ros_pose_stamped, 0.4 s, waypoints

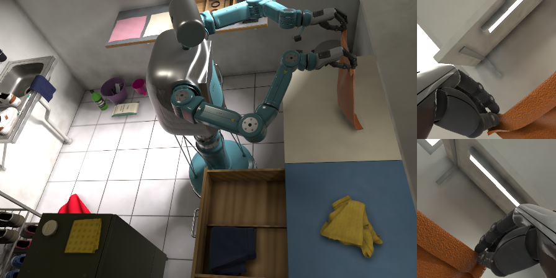R 695 -143 1208, 70 -1 -71, 71 -1 70, 0, tips 12 45 122, 22 54 125, 4 55 124. L 698 78 1208, 70 -1 -72, -72 2 -70, 0, tips 16 -43 123, 24 -55 125, 5 -55 125. Base. Camera 462 -1066 2121, -24 56 -79, 97 8 -24
right_pose: {position: {x: 0.6954, y: -0.1429, z: 1.2078}, orientation: {x: 0.658, y: 0.651, z: 0.263, w: 0.271}}
right_gripper: {position: 0.0000}
right_thumb: {thumb_x: 0.0123, thumb_y: 0.0452, thumb_z: 0.1220}
right_index: {index_x: 0.0216, index_y: 0.0537, index_z: 0.1247}
right_middle: {middle_x: 0.0039, middle_y: 0.0554, middle_z: 0.1243}
left_pose: {position: {x: 0.6984, y: 0.0775, z: 1.2078}, orientation: {x: -0.649, y: 0.662, z: -0.267, w: 0.265}}
left_gripper: {position: 0.0000}
left_thumb: {thumb_x: 0.0157, thumb_y: -0.0426, thumb_z: 0.1231}
left_index: {index_x: 0.0239, index_y: -0.0551, index_z: 0.1254}
left_middle: {middle_x: 0.0046, middle_y: -0.0546, middle_z: 0.1246}
base: {forward: 0.0000, left: 0.0000, turn_left: 0.000}

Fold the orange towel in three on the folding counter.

right_pose: {position: {x: 0.7082, y: -0.1277, z: 1.2418}, orientation: {x: 0.649, y: 0.641, z: 0.288, w: 0.294}}
right_thumb: {thumb_x: 0.0183, thumb_y: 0.0702, thumb_z: 0.1089}
right_index: {index_x: 0.0195, index_y: 0.0351, index_z: 0.1156}
right_middle: {middle_x: 0.0047, middle_y: 0.0463, middle_z: 0.1200}
left_pose: {position: {x: 0.7112, y: 0.0927, z: 1.2398}, orientation: {x: -0.638, y: 0.650, z: -0.294, w: 0.288}}
left_thumb: {thumb_x: 0.0186, thumb_y: -0.0696, thumb_z: 0.1091}
left_index: {index_x: 0.0191, index_y: -0.0342, index_z: 0.1151}
left_middle: {middle_x: 0.0051, middle_y: -0.0452, middle_z: 0.1195}
